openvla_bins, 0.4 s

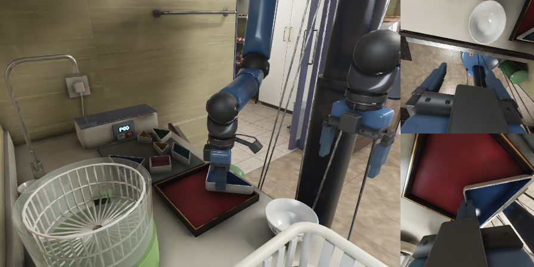R 57 139 697, 2 90 43, 16 -42 89, 3. L 318 56 541, 1 90 43, -58 -34 74, 94. Base. Camera 473, -1 -90 -43

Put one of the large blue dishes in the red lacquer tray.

129 136 133 128 126 127 37 128 128 128 128 128 128 255 128 128 128
